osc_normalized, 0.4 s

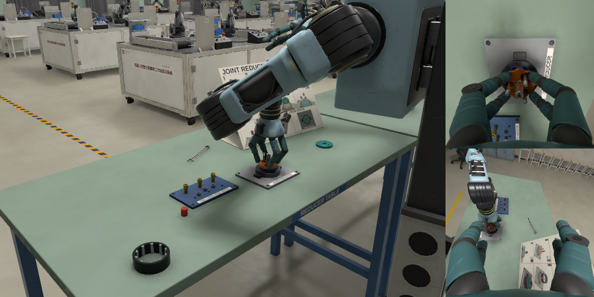R 418 -217 345, 30 76 -57, 95 -22 21, 112, tips 19 -66 131, 19 66 131, -19 66 131, -19 -66 131. L 350 -30 52, 1 -2 -100, -98 19 -1, 26, tips 19 21 130, 19 -22 130, -19 -24 130, -19 24 130. Base. Camera -192 931 525, 55 -75 -37, -81 -59 -1

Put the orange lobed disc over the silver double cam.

[0.000, 0.000, 0.000, 0.000, 0.000, 0.000, -1.00, 0.000, 0.000, 0.000, 0.000, 0.000, 0.000, 0.000, 0.000, 0.000, 0.000, 0.000, 0.000, 0.000, 0.000, 0.000, 0.000, 0.000, 0.000, 0.04, 0.003, 0.164, 0.032, 0.000, -0.212, 0.049, 0.000, -0.205, 0.049, 0.000, 0.197, 0.045, 0.000, 0.000, 0.000]
